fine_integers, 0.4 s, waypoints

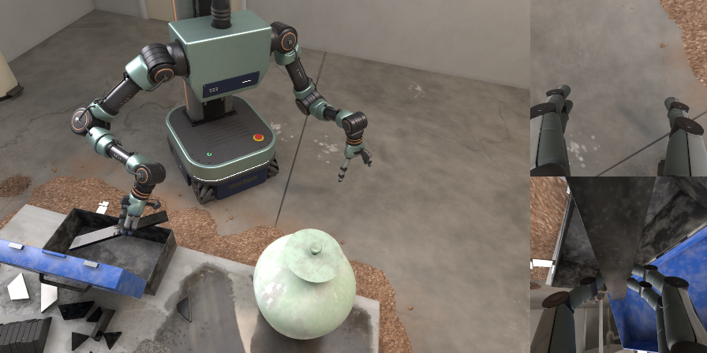R 339 -520 250, 4 -57 -82, 99 -8 10, 31, tips 0 -27 145, 12 23 147, -12 19 148. L 498 379 248, 22 15 -96, 5 -99 -14, 126, tips 0 75 145, 12 -74 147, -12 -74 147. Camera 1087 -469 1226, -55 38 -74, 50 86 6
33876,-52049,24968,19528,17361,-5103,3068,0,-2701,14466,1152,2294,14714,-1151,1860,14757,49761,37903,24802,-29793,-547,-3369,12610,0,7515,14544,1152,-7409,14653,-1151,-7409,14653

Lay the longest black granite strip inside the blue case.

32145,-56624,18008,22249,14470,-6086,1616,0,555,13013,1151,-603,13419,-1151,-1339,13057,49779,37877,24822,-29801,-549,-3375,12610,0,7515,14544,1152,-7410,14652,-1152,-7410,14652
